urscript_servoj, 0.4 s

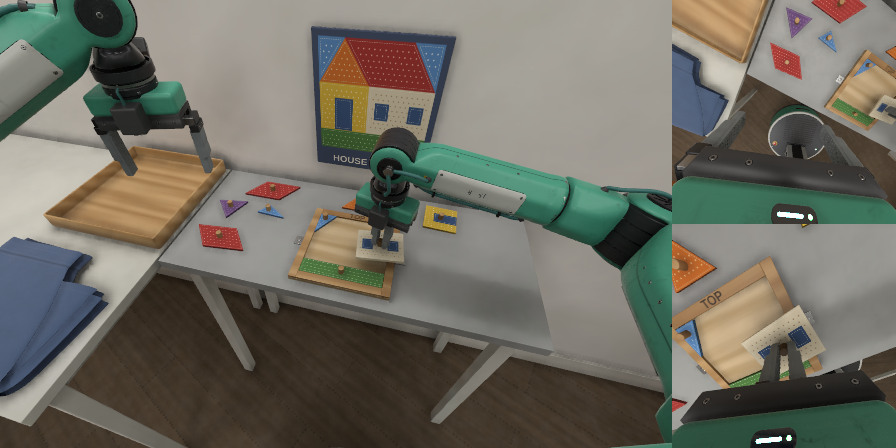R joints 74 35 -77 105 -102 97 -77, 559 -127 64, -1 0 -100, -57 -82 0, 12. L joints 88 44 -63 103 94 -115 60, 560 234 270, 0 0 -100, 0 -100 0, 110. Torso joints 523. Base. Camera 136 -5 556, 70 -4 -72, -6 -100 0
servoj([1.2911, 0.6028, -1.3411, 1.8242, -1.7723, 1.6907, -1.3513]) # right
rq_move(228) # right
servoj([1.5352, 0.7633, -1.1008, 1.8009, 1.6491, -2.0098, 1.0486]) # left
rq_move(0) # left
set_torso([0.523])
set_base([0.000, 0.000, 0.0000])

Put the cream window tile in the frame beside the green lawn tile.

servoj([1.2665, 0.5264, -1.3572, 1.7766, -1.8147, 1.6689, -1.2066]) # right
rq_move(255) # right
servoj([1.5347, 0.7642, -1.1003, 1.8016, 1.6496, -2.0092, 1.0485]) # left
set_base([0.000, 0.000, -0.0001])
